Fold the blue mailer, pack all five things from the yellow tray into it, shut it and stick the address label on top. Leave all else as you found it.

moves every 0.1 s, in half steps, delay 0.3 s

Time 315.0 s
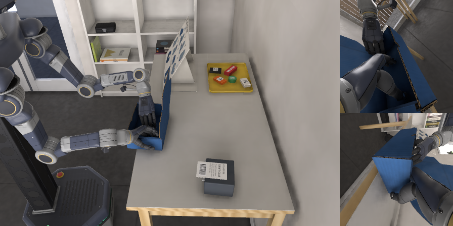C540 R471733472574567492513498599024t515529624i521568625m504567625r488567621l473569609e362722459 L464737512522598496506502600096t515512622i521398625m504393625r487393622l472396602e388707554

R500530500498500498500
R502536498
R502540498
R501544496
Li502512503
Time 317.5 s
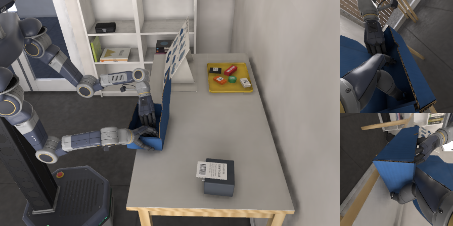C540 R471735473570570489515500599024t515528624i521566625m504566625r488566621l473569609e363722460 L464737512523597496506502600096t514511622i521398625m504393625r487393622l472396602e387707554

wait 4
R503518493t500496500i500504500m500504500r500504500l500503500
R501494492498496490500
R499468492503496495500
R495442493511496502500 Li502511502
R489428498515496514500
R483428497514496522500
R483446495513496528500 Li501512503
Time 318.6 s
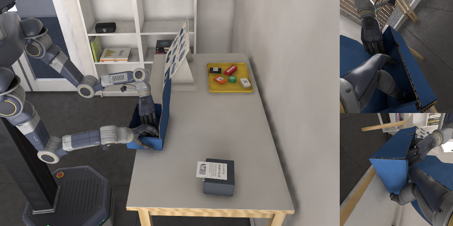C540 R470730472570571491514499599031t515524624i521570625m504570625r488570621l473572609e365722460 L465737512522597496506502600096t516512622i522398625m504393625r487393622l472396602e388708554

R482468491510498533500
R482484491506500535500
R484492491504500536500 Li501511502
R484496491502500536500
R484498491502500536500e541476505 Li501511502
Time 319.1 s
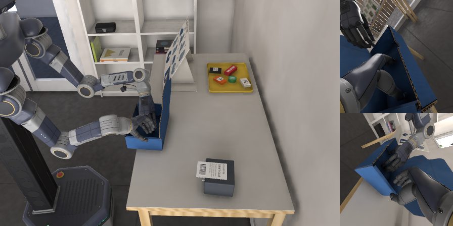C540 R465716471550586502513490599031t515524624i521570625m504570625r488570621l473572609e380717461 L465737512522598496506502600096t516512622i522398625m504393625r487393622l472396602e388707554

R484502491504500534500
R486506492503500528500 Li500511502
R491514495501500518500
R498524498
R500524500 Li501512503
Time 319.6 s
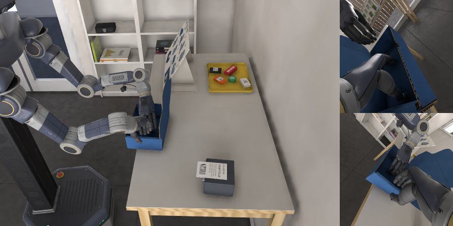C540 R459716469520598505515492598031t515524624i521570625m504570625r488570621l473572609e391711461 L465737512522598496506502600096t516512622i522398625m504393625r487393622l472396602e388707554

R500522500 Li501512503
R500526500
R500528498i500500501 Li501511502
R500528498m500503502
Rm500504503
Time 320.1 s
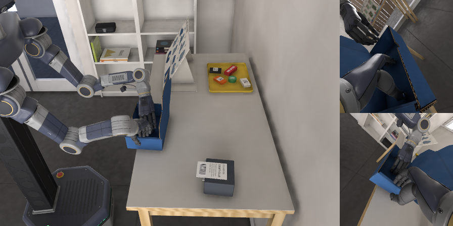C540 R459719469516598506516491598030t515524624i521570625m504568624r488570621l473572609e391711461 L464737512522597496506502600096t515512622i520398625m504393625r487393622l472396602e388707554

hold
Rm500506504
Ri500497500m500508505 Li502512503
Rm500509506
Ri500496500 Li502511502
Ri500495500m500510506 Li502511502
Rm500511506
Ri500494499m500512506 Li502512503
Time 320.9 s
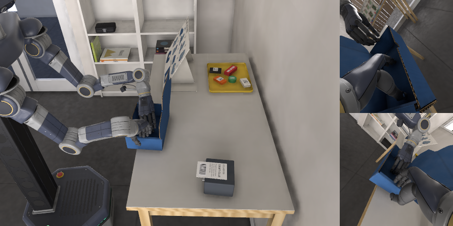C540 R459720469517598507516490598031t515524624i521572626m504566623r488570621l473572609e391711461 L464737512522597496506502600096t515512622i520398625m504393625r487393622l472396602e388707554

Rm500513506
Rm501514506 Li503511503
Ri500493498m500515506
Rm500516506
Rm500517507
Ri500493498m500518507
Ri500492499m500519507
hold
Rm500519507
Ri500491498m500520506
hold
Ri500490498m499521506
Li502510502
Ri499490498m499522506
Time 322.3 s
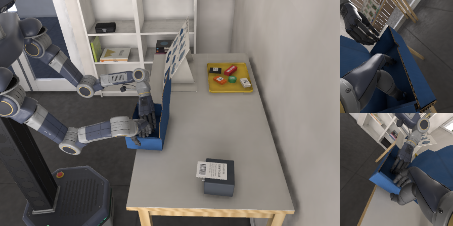C540 R459719468517598507516490598030t515524624i522571625m504567624r488570621l473572609e391711461 L464737512522597496506502600096t515512622i521398625m504393625r487393622l472396602e388707554

Rm499523506
Ri499489498
Rm499524506 Li502511502
Ri500489498
Rm500525506
Ri500488498 Li502512503
Rm500526505
Li502511503
Ri500487497m499526505
R502528500497500505500m499527505
hold
Ri500486496
Rm499528505
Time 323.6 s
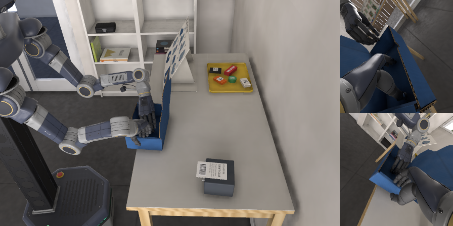C540 R459719468517598507516490598031t515524624i521572626m504567624r488570621l473572609e391711461 L464737512522597496506502600096t515512622i521398625m504393625r487393622l472396602e388707554

hold
Li503510502
Ri499486498
Rm498528505
Rm498529505
R502528502i500486497
Li502511502
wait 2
Li502512503
Rm499528504
Li502511503
hold
Ri500486496
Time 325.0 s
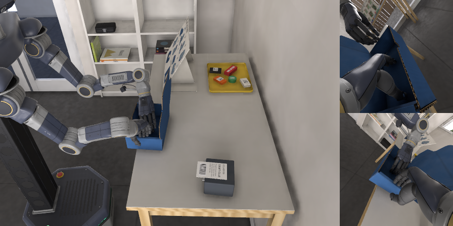C540 R458719468517598508516489598031t515524624i521570626m504569625r488570621l473572609e391711461 L464737512522597496506502600096t515512622i521398625m504393625r487393622l472396602e388707554

hold
hold
Li503510502
hold
Rm499527505
hold
hold
hold
hold
Rm498526505
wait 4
Li502511502
hold
Ri499485497
hold
Rm499525505 Li502512503
hold
Li502511503
hold
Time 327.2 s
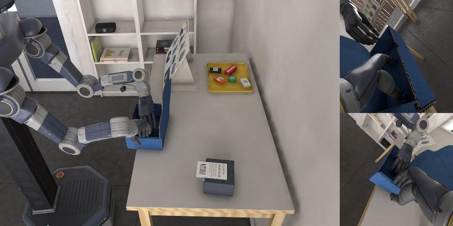C540 R458719468517598508516489598031t515524624i521570626m504569624r488570621l473572609e391711461 L464737512522597496506502600096t515512622i521398625m504393625r487393622l472396602e388707554

hold
hold
hold
hold
Ri500485496m500525505 Li503510502
hold
Rm500524505
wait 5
Li502511502
hold
hold
Rm499524505
Ri499486496 Li502512503
hold
hold
Ri500486496 Li502511502
hold
hold
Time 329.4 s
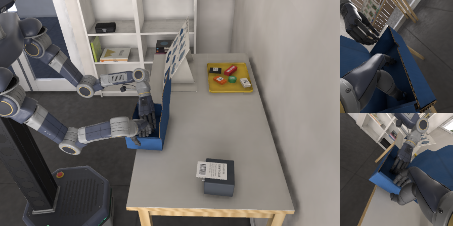C540 R459719468517598508516489598031t515524624i521570625m504569624r488570621l473572609e391711461 L464737512522597496506502600096t515512622i521398625m504393625r487393622l472396602e388707554

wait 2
Li502512503
hold
Ri500486497 Li502511502
Li502511502
hold
Ri499486497 Li502512503
hold
Li502511502
Rm499523506
hold
Li502512503
Li502511503
hold
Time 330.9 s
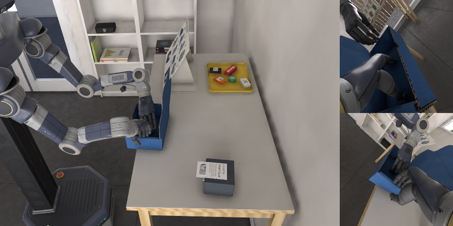C540 R459719468517598508516489598031t515524624i521570625m504569624r488570621l473572609e391711461 L464737512522597496506502600096t515512622i521398625m504393625r487393622l472396602e388707554

R502514500m500524505
R504498501494500501500
R510494508492498489500i500487496
R519500513492498477500m500504500 Li502511502
R520504513492500469500i500494498m500484498
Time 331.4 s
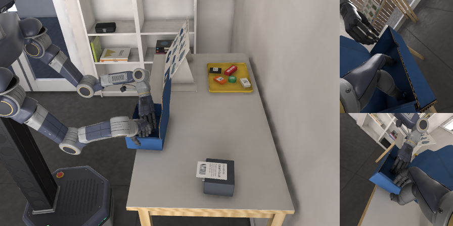C540 R459719468517598507516490598031t515524624i521570626m504570626r488570621l473572609e391711461 L464737512522597496506502600096t515512622i521398625m504393625r487393622l472396602e388707554

R521508517494500465500i500505502m500481497
R519514515494498465500i500511503m500487497
R518524511494498467500i501516505
R517538507492498467500i501520505
R517552503490500467500i501524506
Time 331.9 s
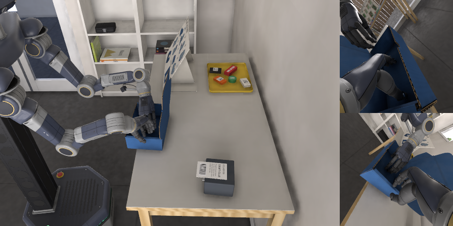C540 R464718472540592502514492599025t515524624i521555621m504573627r488570621l473572609e386714462 L465737512522597496506502600096t515512622i521398625m504393625r487393622l472396602e388707554

R518564501491500471500i501528508
R518576499492500477500i501533510
R523590494491502483500i502539512
R527604491490504490500i502544513 Lt505497501
R525606490492502499500i503549515
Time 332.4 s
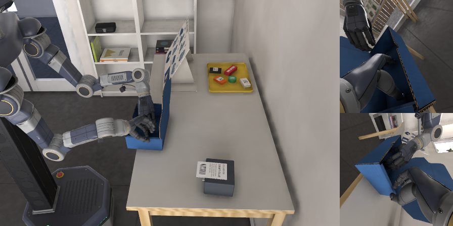C540 R467720473568573498510493599020t515524624i520548614m504570626r488570621l473572609e372720461 L464737512523597496506503600096t514511622i520399625m504393625r487393622l472396602e387707554

R510506496501498506500i503552519l500501500 L512508498500500502500t506498501i503511502
R501500496i503553523
Ri502535512 Li501509502
Ri498487501 L498512502i500507502
Ri498477501 Lt499496501i499506502
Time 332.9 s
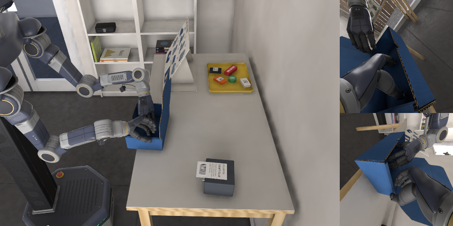C540 R469720474574567495511495599036t515524624i522579624m504570626r488570621l473572609e366722460 L465736512522597495506503600096t517511622i524401626m504393625r487393622l472396602e388707554

Ri498481499
Lt499497501i499506501
Rt500503500 Li499504500
Rt500504499i500497499m500498499r500494500l500494500 Li499503500
Rt501508499i500495499m500497499 Li499502500
